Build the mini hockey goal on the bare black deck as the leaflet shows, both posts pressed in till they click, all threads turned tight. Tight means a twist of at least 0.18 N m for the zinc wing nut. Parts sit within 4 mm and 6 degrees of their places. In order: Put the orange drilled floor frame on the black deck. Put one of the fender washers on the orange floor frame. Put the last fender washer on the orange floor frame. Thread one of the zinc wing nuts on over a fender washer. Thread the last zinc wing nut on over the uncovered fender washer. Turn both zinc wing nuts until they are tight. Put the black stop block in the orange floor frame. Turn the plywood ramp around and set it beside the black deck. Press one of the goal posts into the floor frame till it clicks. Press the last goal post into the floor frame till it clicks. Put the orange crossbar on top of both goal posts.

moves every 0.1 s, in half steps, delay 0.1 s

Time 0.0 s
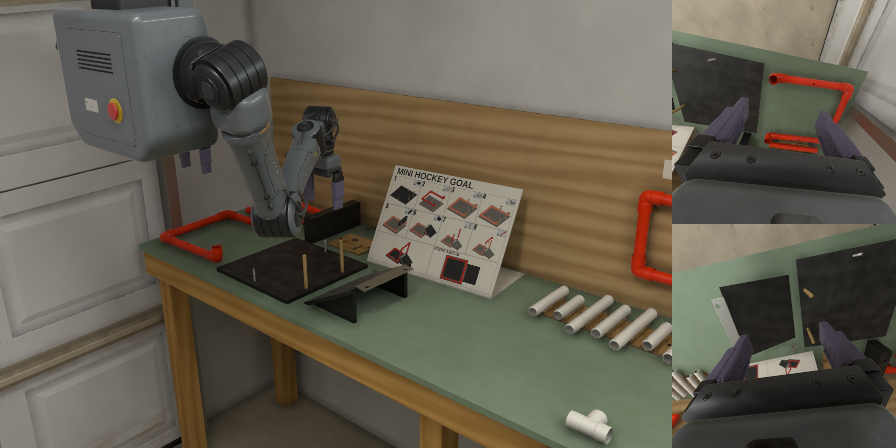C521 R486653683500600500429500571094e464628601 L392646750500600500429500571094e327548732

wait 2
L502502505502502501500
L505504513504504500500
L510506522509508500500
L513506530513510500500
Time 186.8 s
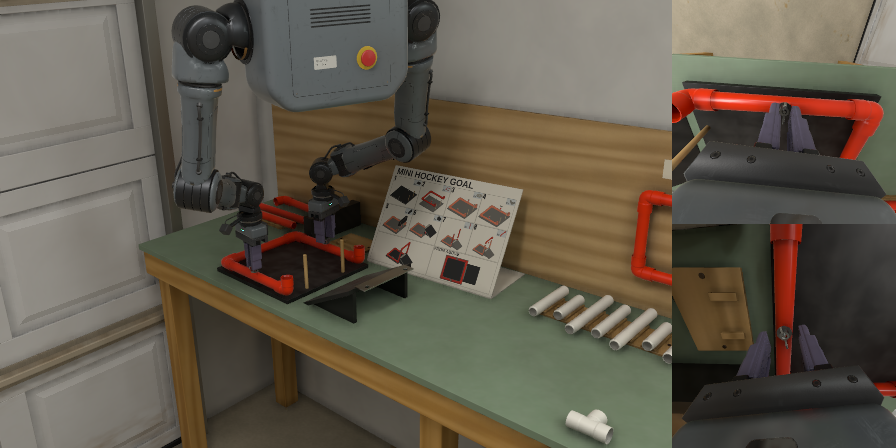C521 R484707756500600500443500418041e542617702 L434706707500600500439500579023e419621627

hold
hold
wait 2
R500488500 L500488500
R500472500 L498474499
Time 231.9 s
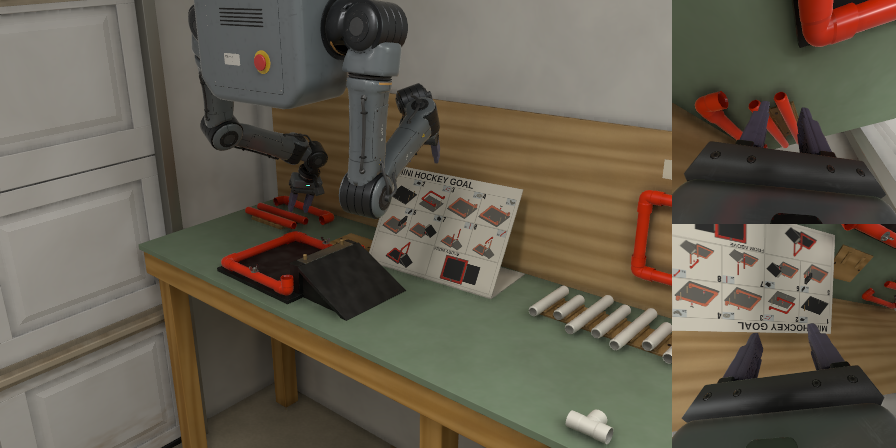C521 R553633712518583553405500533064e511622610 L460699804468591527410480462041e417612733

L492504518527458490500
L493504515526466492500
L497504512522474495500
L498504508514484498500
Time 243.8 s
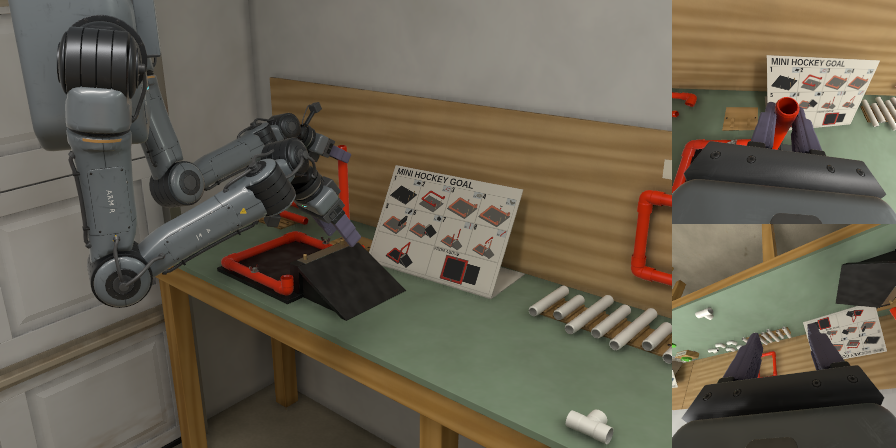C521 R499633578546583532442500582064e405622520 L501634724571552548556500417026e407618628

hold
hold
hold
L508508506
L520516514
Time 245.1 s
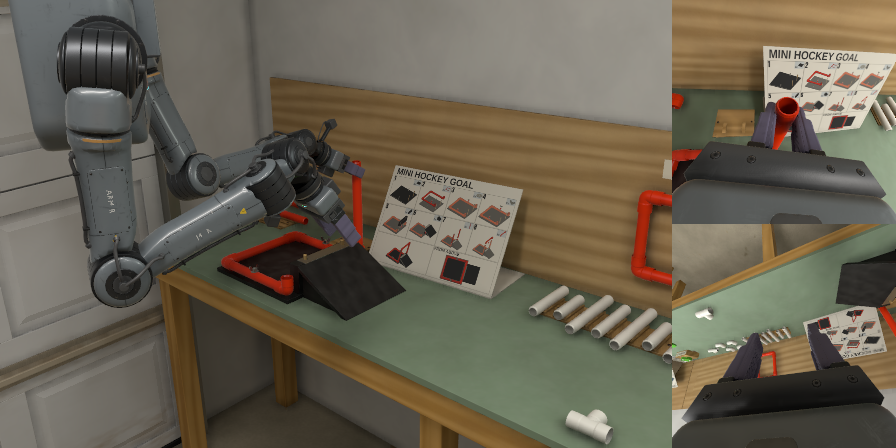C521 R499633578546583532442500582064e405622520 L510647731570553548556500417026e415616634

hold
hold
L499504502
L499508502
L500510500
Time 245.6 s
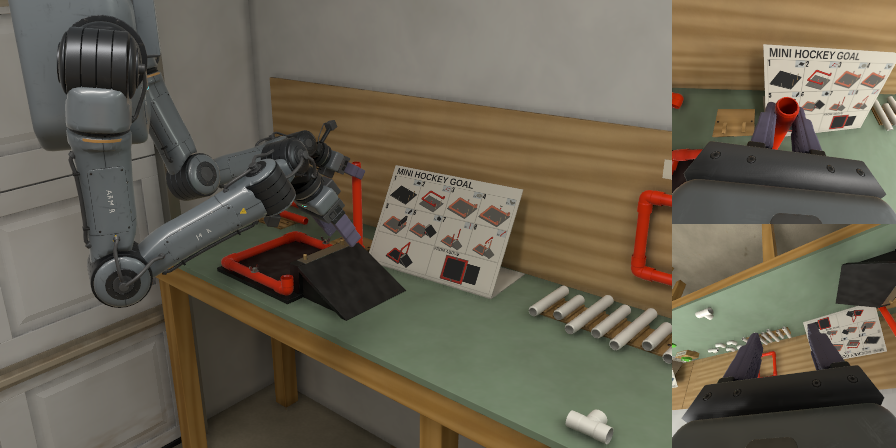C521 R499633578546583532442500582064e405622520 L510648731570553548556500417026e415616634

L500510500
L500508500
L500506500
L500504500
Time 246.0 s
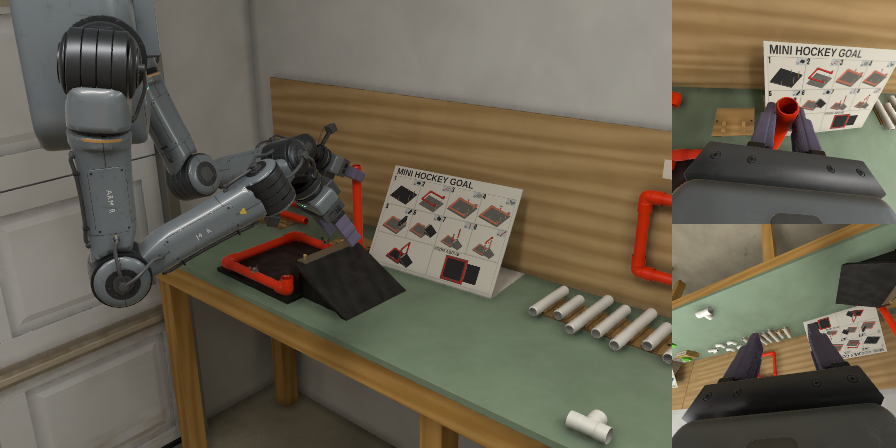C521 R499633578546583532442500582064e405622520 L510650731570553548556500417026e415616634

hold
hold
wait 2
L500504500
L500510500
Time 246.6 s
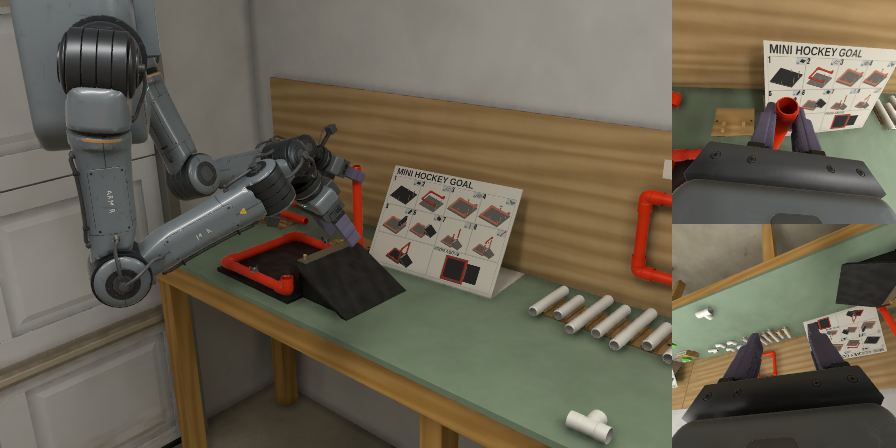C521 R499633578546583532442500582064e405622520 L510650731571552548556500417026e415616635

L498512499
L498512499
L500514500
L500514500
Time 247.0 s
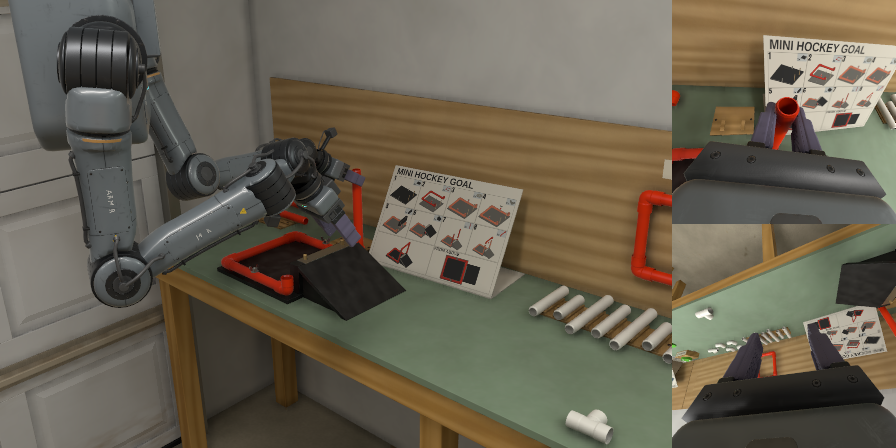C521 R499633578546583532442500582064e405622520 L510653731570553548556500417026e415616635

L500512500
L500512500
hold
L498514499
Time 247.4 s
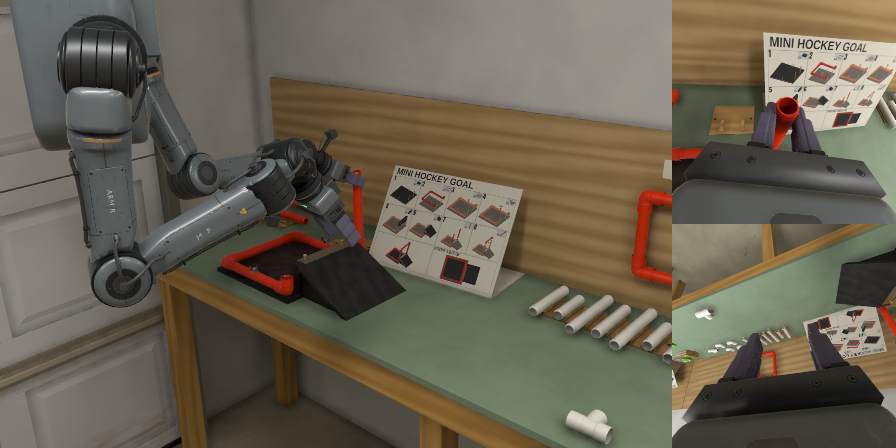C521 R499633578546583532442500582064e405622520 L510654731570553547556500417026e415616635

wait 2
L499516497503500499500
L499518497
L497520497503500499500
L495524496
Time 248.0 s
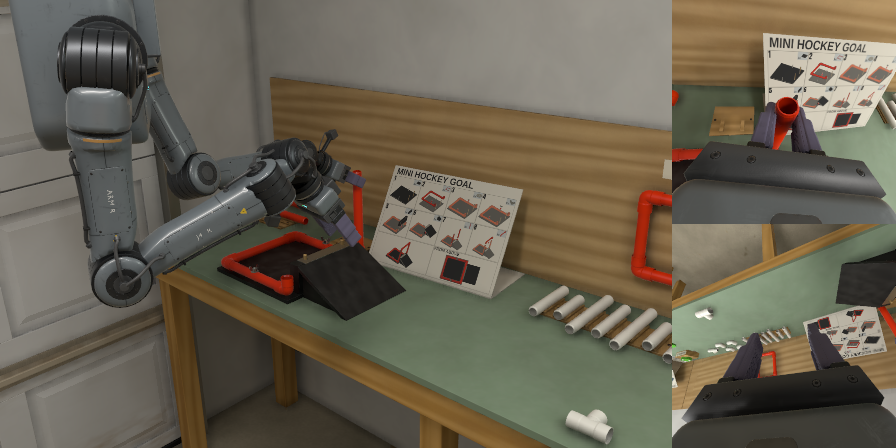C521 R499633578546583532442500582064e405622520 L511654731571552548556500417026e415616635

L495526496503500499500
L495530496
L496530498500500500500
L495532498
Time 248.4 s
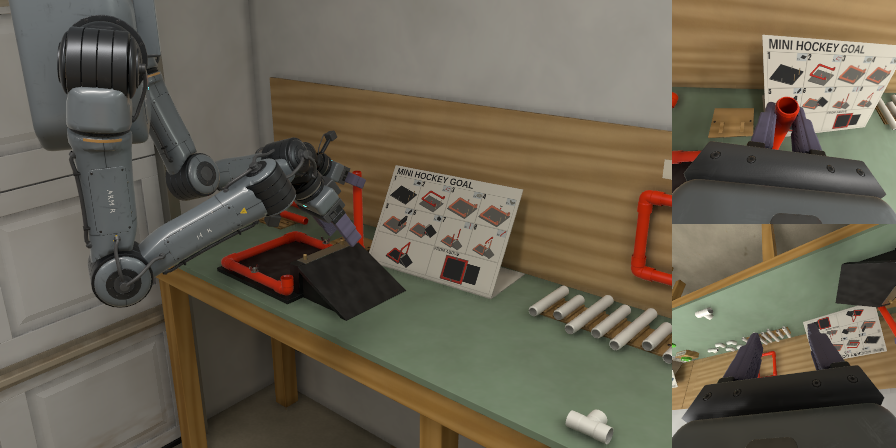C521 R499633578546583533442500582064e405622520 L511654731572550548556500417026e414616635

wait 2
L495528498
L496522498499500502500
L496514498
L498506499
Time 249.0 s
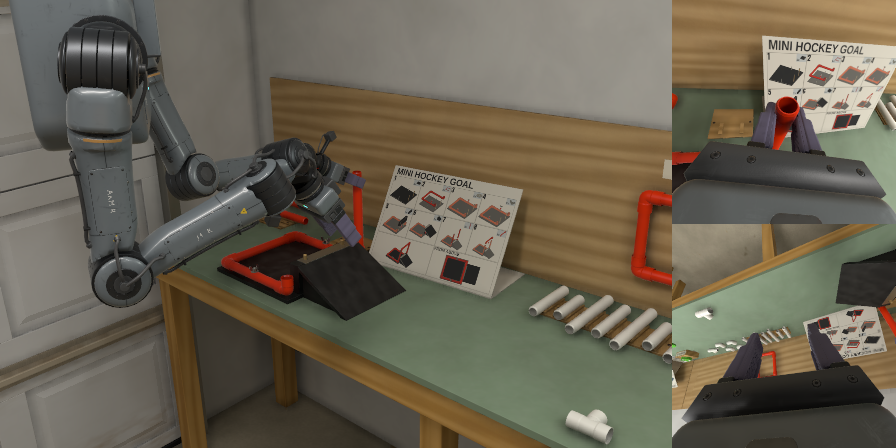C521 R499633578546583532442500582064e405622520 L511654731572550548555500417026e414617635

L500500500
L500496500
L500494500500500500500
hold
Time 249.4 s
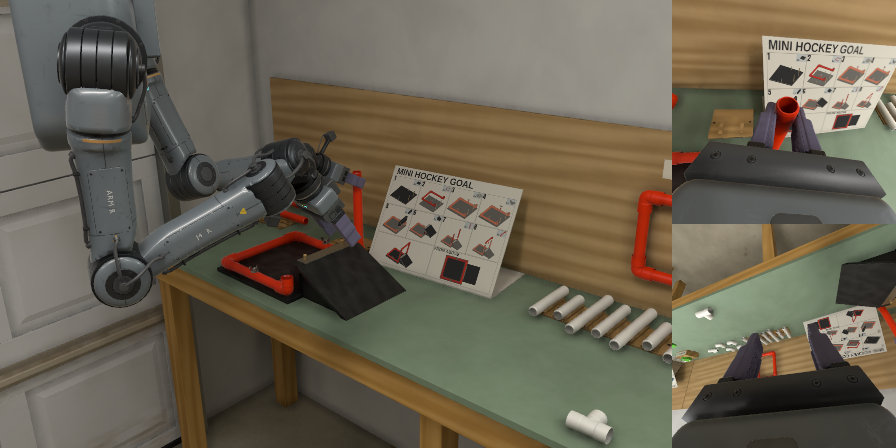C521 R499633578546583532442500582064e405622520 L511654731572549548555500417026e414617635

hold
L499494502500500500521
hold
hold
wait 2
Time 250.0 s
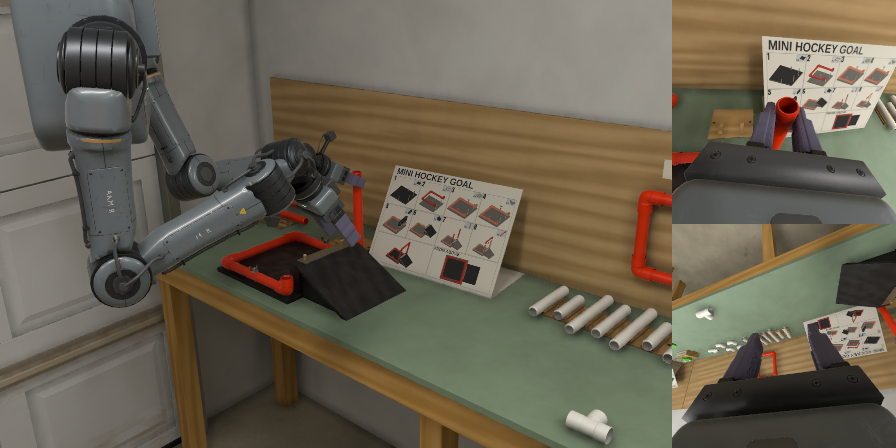C521 R498633578546583532442500582064e405622520 L511653731572549548555500417034e414616635

hold
hold
hold
hold
hold
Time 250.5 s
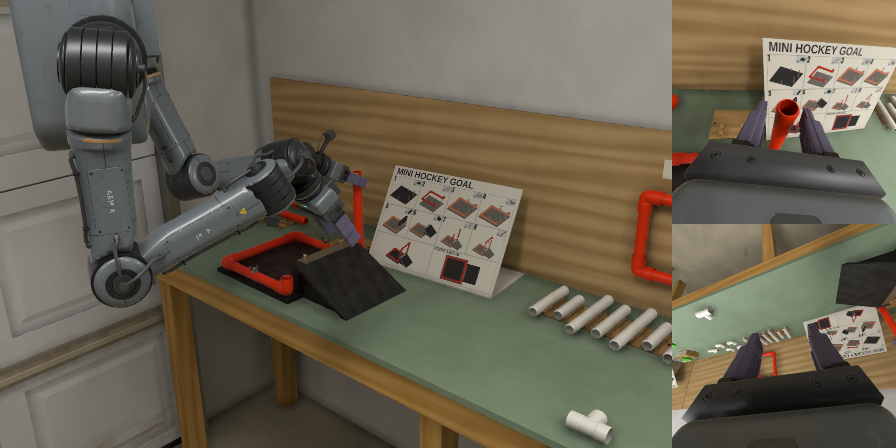C521 R499633578546583532442500582064e405622520 L511653731572549548555500417047e414616635

L500502500
hold
hold
hold
L490494493
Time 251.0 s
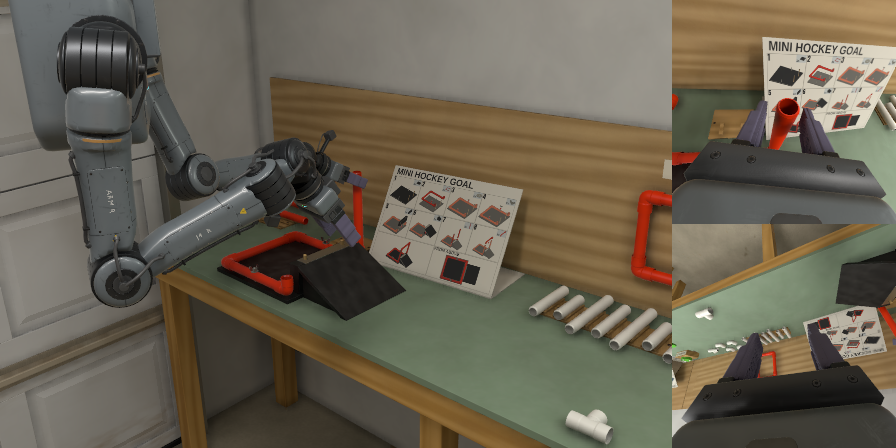C521 R499633578546583532442500582064e405622520 L511654731572549548555500417047e414616635

L476486485e478506481
L454478475501500503500e460510468
L433476469503502508494e442514463
L406502479508504521500e429516472
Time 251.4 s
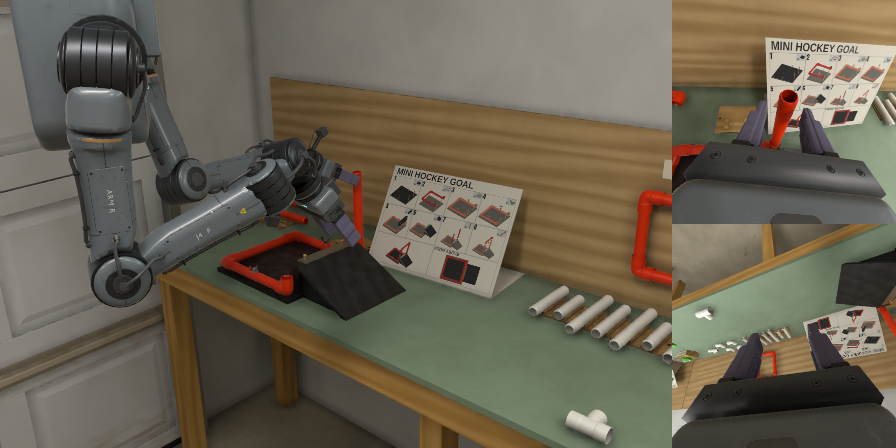C521 R499633578546583532442500582064e405622520 L503650727572550549555502417047e410618630

L386530494515508535500e421514486
L378542503516510542500e417510495
L375544504515510544500e417508499
L376544503513512543500e416504501
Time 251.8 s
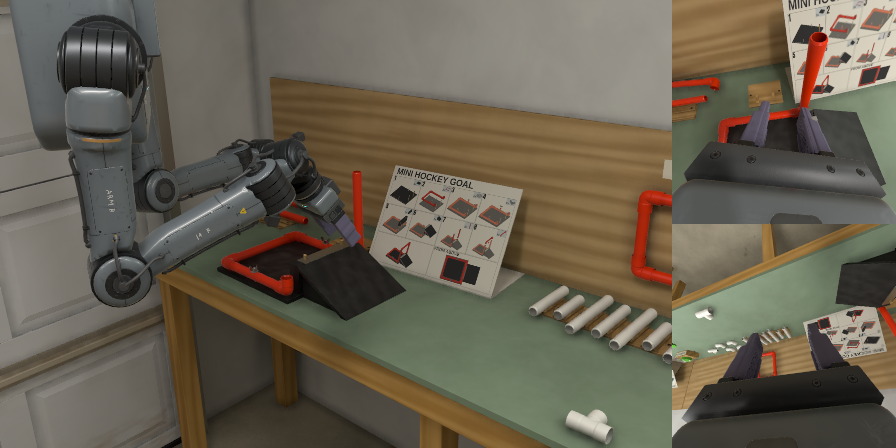C521 R499633578546583532442500582064e405621520 L478656725559563550547524415041e393621626

L375544504510514544500e416498506
L375544504510514544500e417494508
L376544503509516544500e416490510
L374542502506516545500e417486513
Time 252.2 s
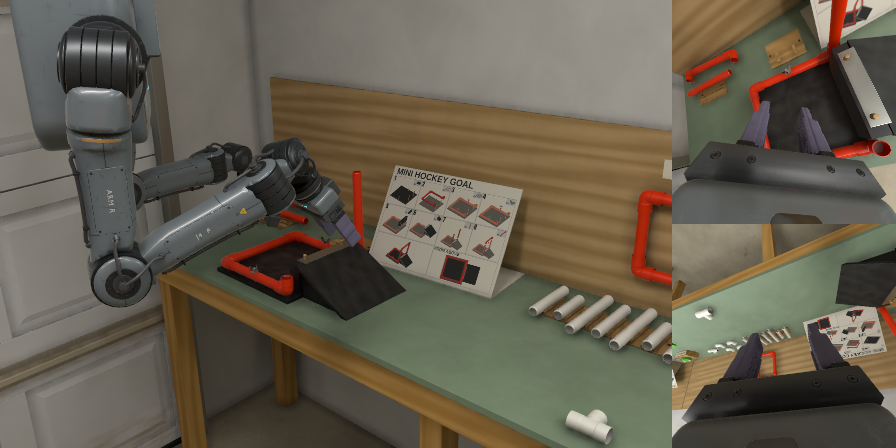C521 R499633578546583532442500582064e405622520 L450665726541576551525544414041e374620627

L373542503504516544500e421482514
L374542502502518543500e423478515
L374540502500520544500e425474519
L375540500498520543500e431472521
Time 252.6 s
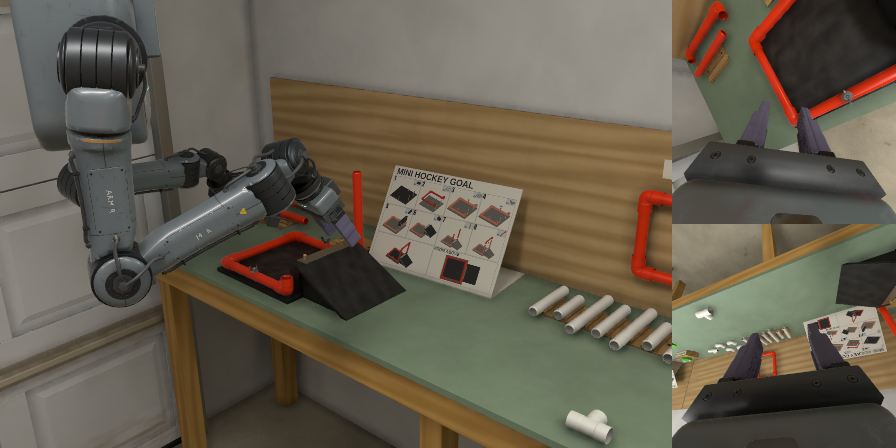C521 R499633578546583532442500582064e405622520 L422674726521585549497550414041e356616629

L374542502496520542500e435470521
L374542502493520543500e441468524
L375540500492520542500e444466527
L375538500490522542500e448466527
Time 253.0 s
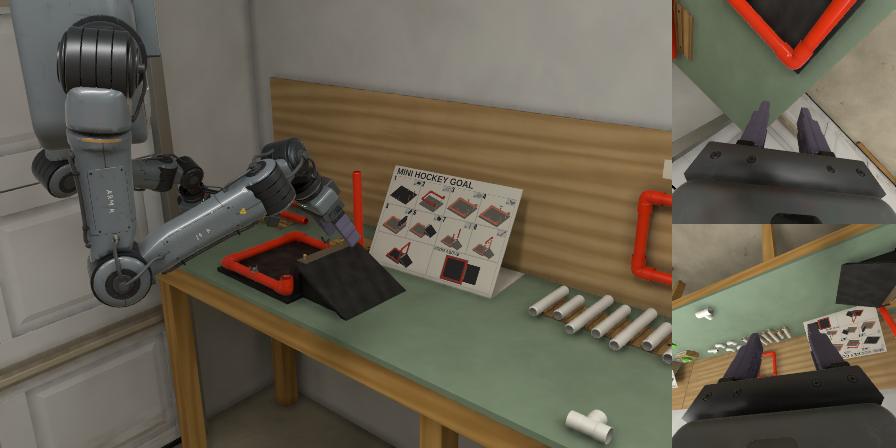C521 R498633578546583532442500582064e405622520 L393683726499590544468541415041e341610634

L373538499488522541500e454466529
L375538500487520538500e459468532
L377536499485520537500e465470533
L392532501485518533500e475476530
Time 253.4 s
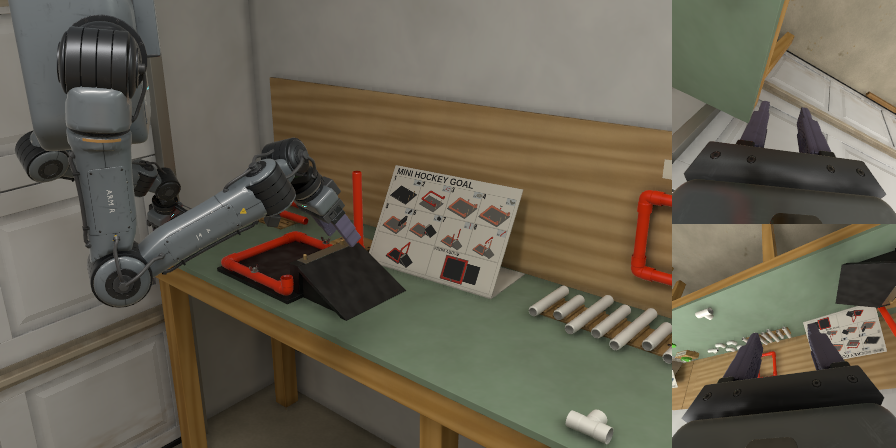C521 R499633578546583532442500582064e405622520 L365692726478590537445520419041e330602640

L412526499486514526500e483482527
L439518499489510519500
L463510499494506513500
L485506500
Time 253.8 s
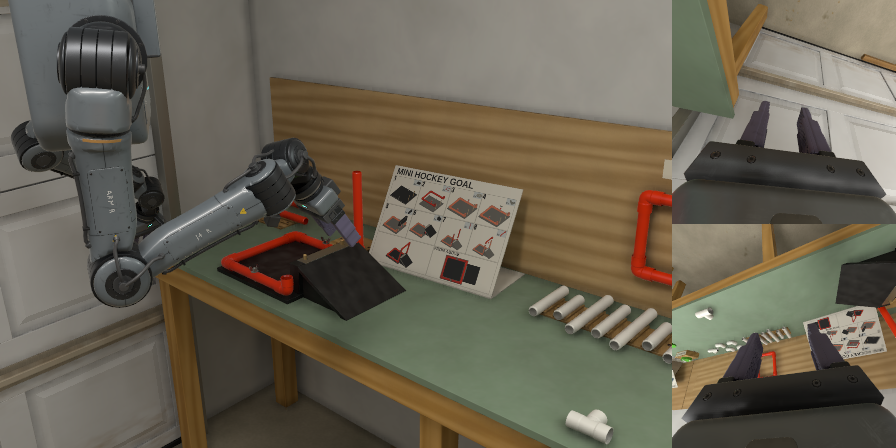C521 R498633578546583532442500582064e405622520 L349697726466588532435502424041e326598646

hold
L502498501500500500500
hold
L500500500 B501500500
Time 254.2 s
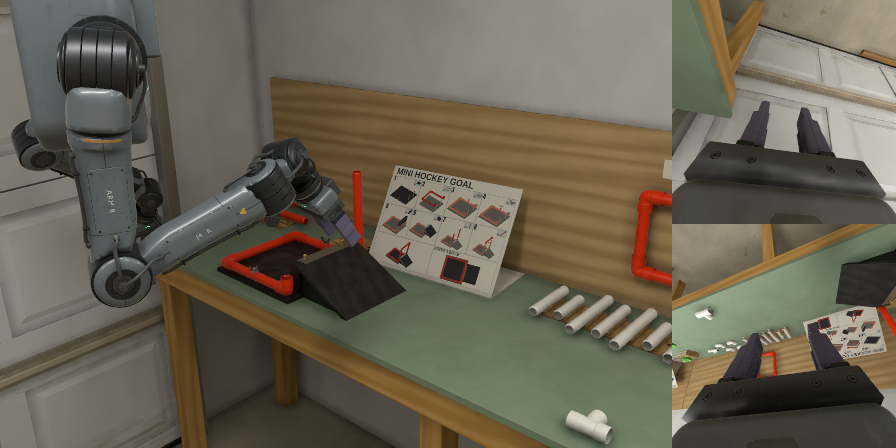C521 R499633578546583532442500582064e405622520 L347697725464588531434500425041e325597647

B503503500
B508507499
B514512499
B521516498
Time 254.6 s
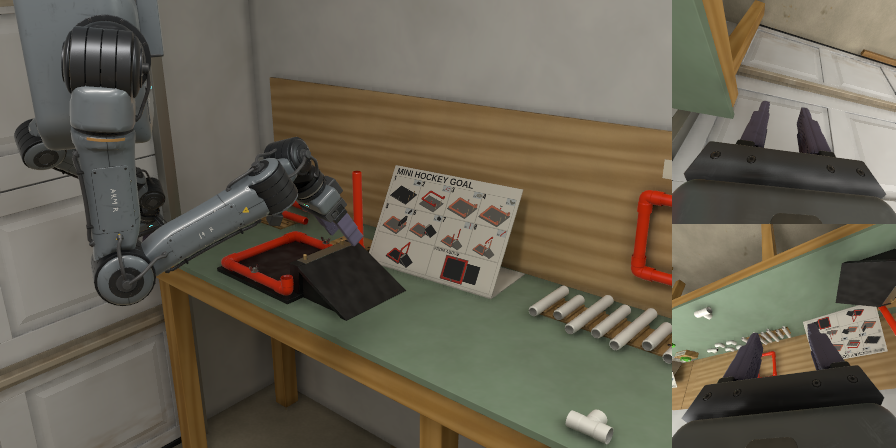C521 R500633580546583532442500582064e406622522 L349697728464588531434500425041e327597649

B526521498
B531525497
B536529497
B540532496
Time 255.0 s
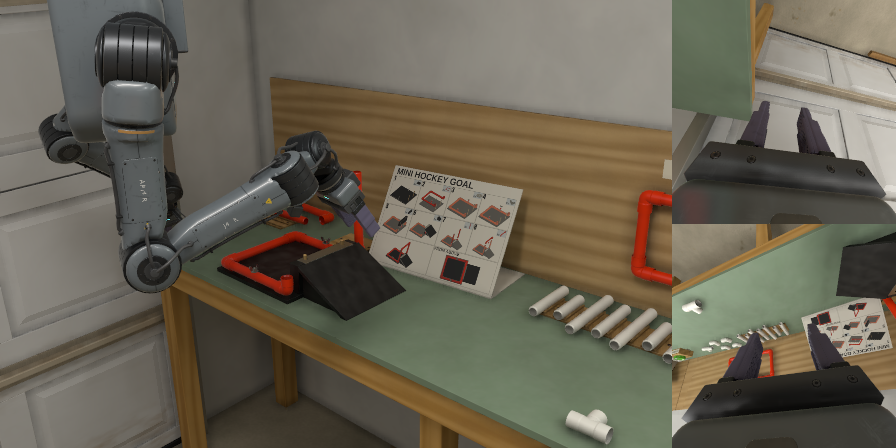C521 R510633591546583532443500582064e414622533 L360697740464588532434500425041e336597660

B544536496
B547538496
B550540496
B552542495
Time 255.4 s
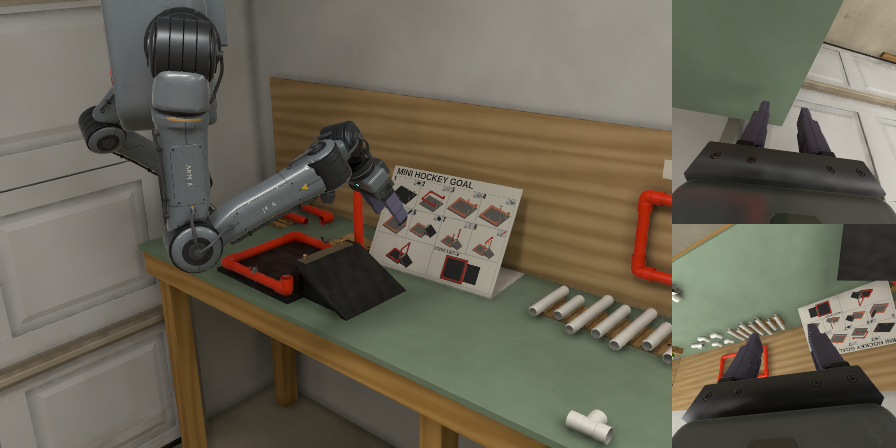C521 R527633610547583532444500583064e429622552 L378697761465588532433500426041e352597680

B553543495
B554544495
B554544495
B554544495
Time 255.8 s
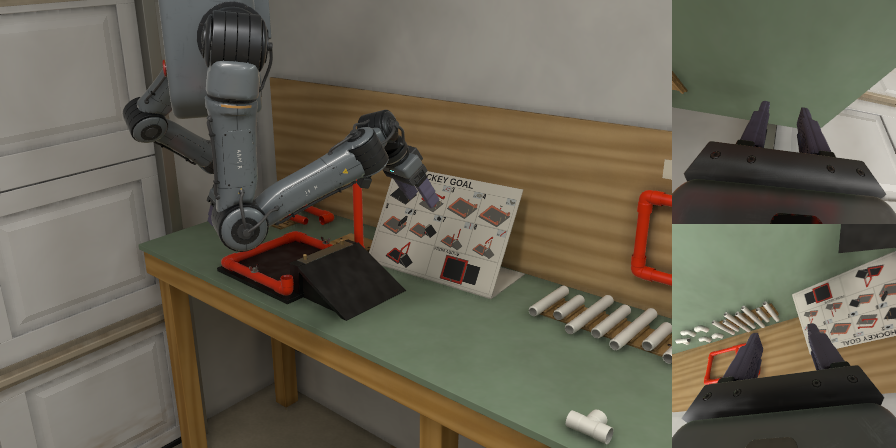C521 R546633632547583531445500584064e448622574 L400697785465588533432500427041e373597704

B553543495
B551541496
B549539496
B546537496
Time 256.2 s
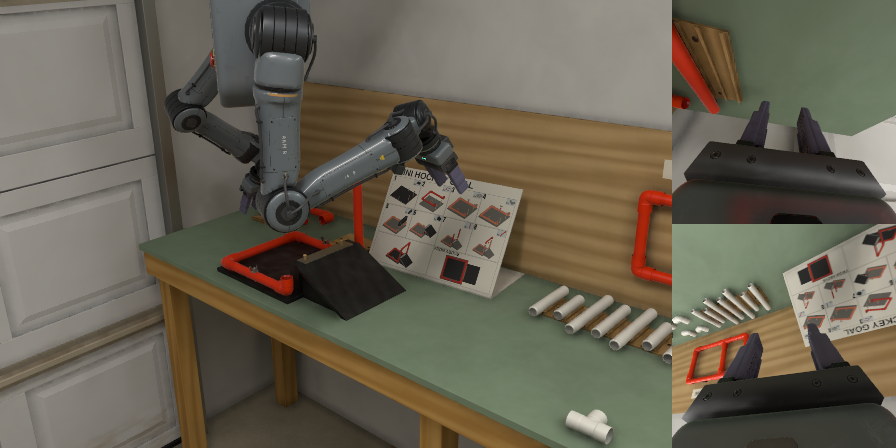C521 R564633651548583530446500584064e467622597 L420697805466588533431500428041e394597728

B542534496
B537530496
B533527497
B528523498
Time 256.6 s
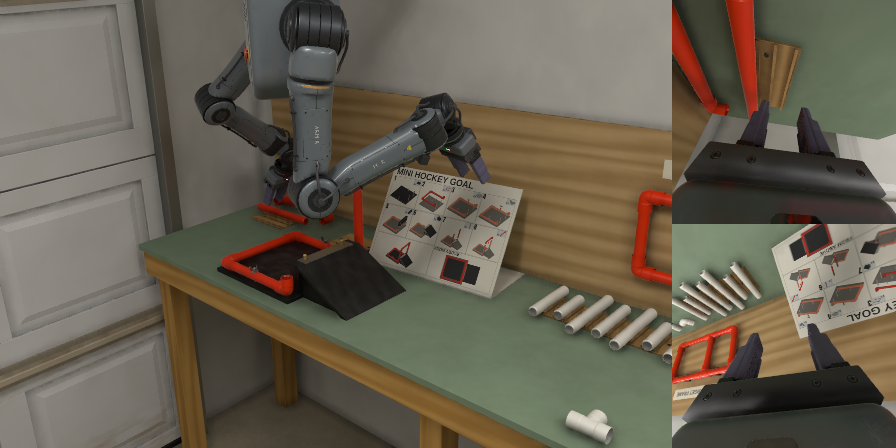C521 R582633669548583530447500585064e483622615 L440697826466588534430500429041e411597747

B523519498
B518514498
B512509499
B506505500
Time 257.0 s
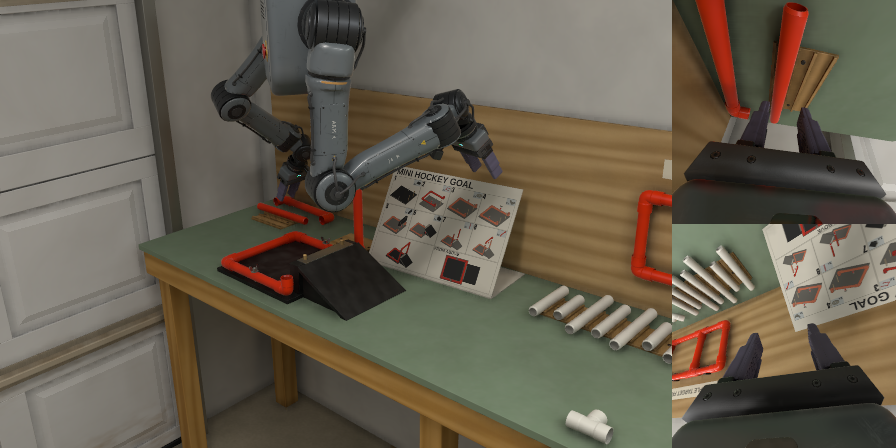C521 R589633677548583529448500585064e492622625 L448697834466588534429500429041e421597757

hold
hold
hold
hold
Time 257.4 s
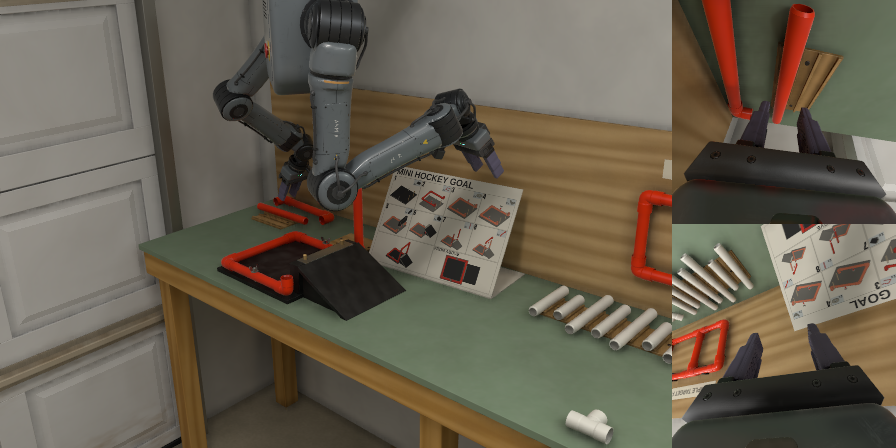C521 R590633678548583529448500585064e493622627 L449697836466588534429500429041e422597759

hold
L505500498
L511498496
L511498496
hold
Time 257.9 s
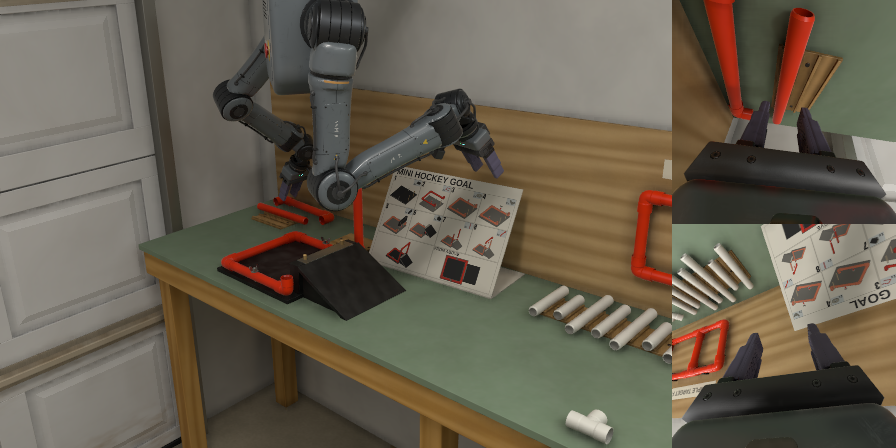C521 R590633678548583529448500585064e493622627 L450697835466588534429500429041e422597759

hold
hold
hold
L496510505
L489524510
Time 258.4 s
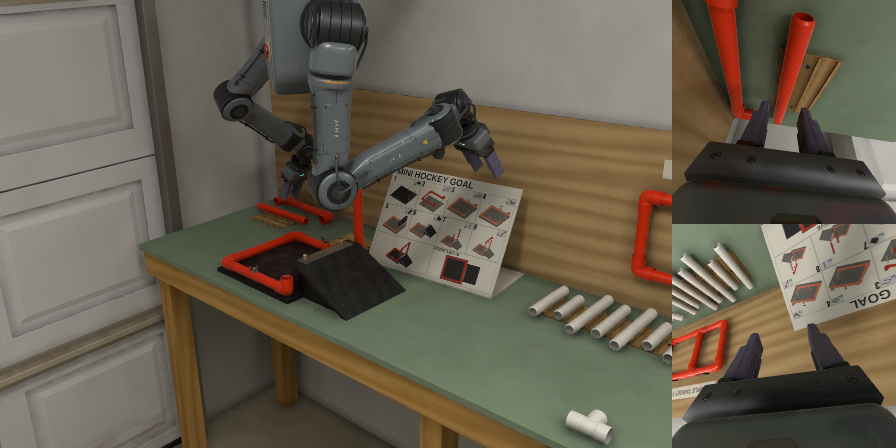C521 R590633678548583529448500585064e493622627 L451697835466588534429500429041e423597759

L482540516
L478552519
L479556521
L480550519
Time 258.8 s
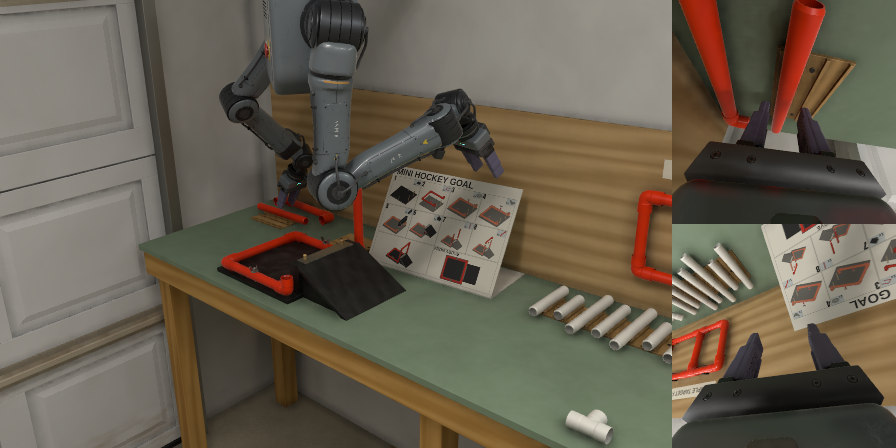C521 R590633678548583529448500585064e493622627 L447707839466588534429500429041e426600762

L485536513
L491522509
L496510505
hold
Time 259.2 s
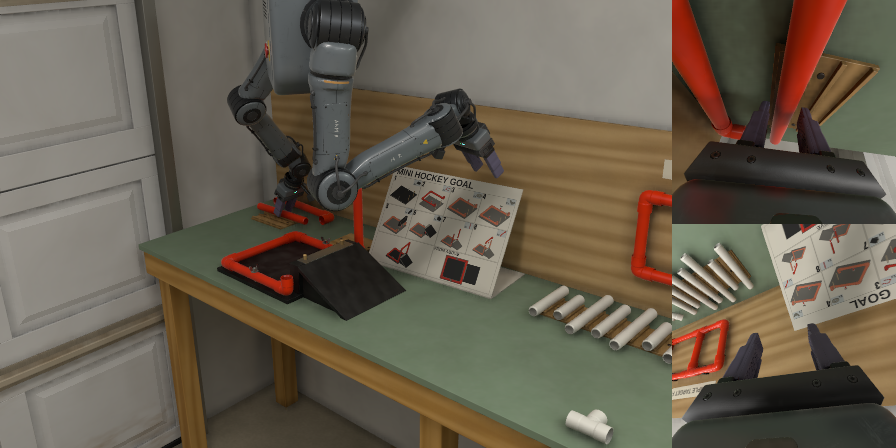C521 R590633678548583529448500585064e493622627 L444714842466588534429500429041e431602766

hold
L500500500500500500460
hold
hold
hold
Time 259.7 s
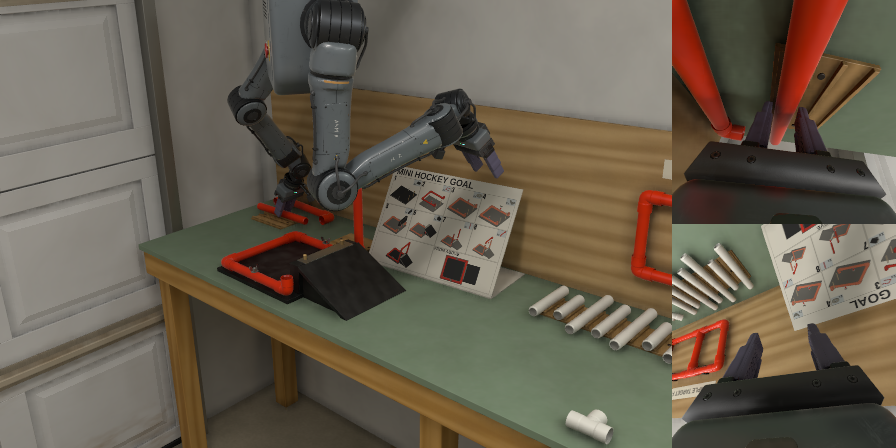C521 R590633678548583529448500585064e493622627 L444714842466588534429500429034e431603767

hold
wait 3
L500488500e490492502
L500476500
L500460500
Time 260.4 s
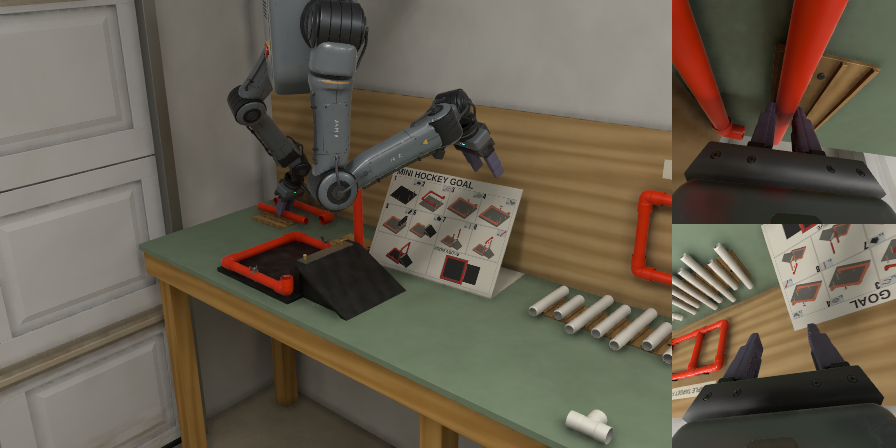C521 R591633678548583529448500585064e493622627 L444713842466588534429500429026e430602767

L500448500
L498454499
L497468501
L500486500
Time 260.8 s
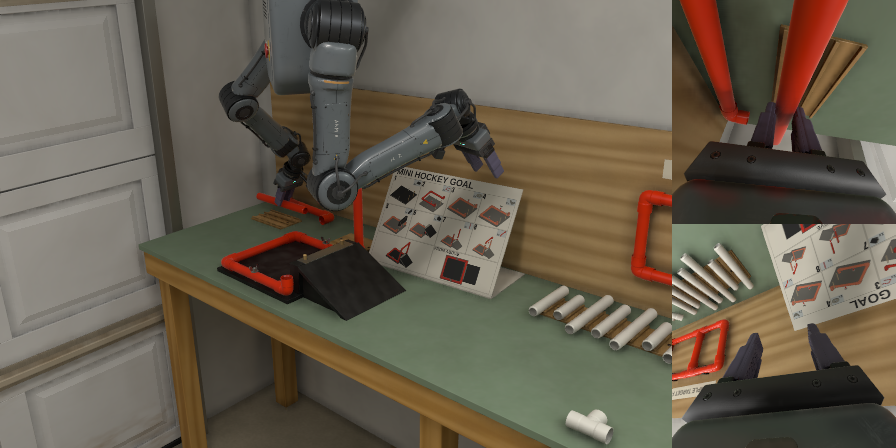C521 R590633678548583529448500585064e493622627 L444704842466588534429500429026e425599763

L500496500
hold
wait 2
B499499500
B497495499
